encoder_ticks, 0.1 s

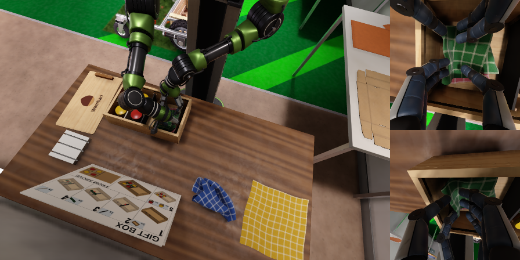R joints -14 14 59 53 -81 91, 451 -10 87, -24 16 -96, 6 -98 -18, 15, tips 0 -16 145, 12 15 147, -12 15 147. L joints -43 -7 86 14 -47 121, 384 -24 82, 30 18 -94, 5 -98 -18, 21, tips 0 20 145, 12 -18 147, -12 -18 146. Torso joints 843. Base. Camera 773 175 813, -41 -8 -91, -34 94 7
1890,2203,2714,2648,1130,3083,15,0,-16,145,12,15,147,-12,15,147,1558,1963,3027,2209,1514,3428,21,0,20,145,12,-18,147,-12,-18,146,843,0,0,2048

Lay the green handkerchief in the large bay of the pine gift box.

1884,2197,2742,2634,1122,3109,14,0,-16,145,12,15,147,-12,15,147,1563,1955,3049,2215,1507,3423,20,0,20,145,12,-18,147,-12,-18,146,843,0,0,2048
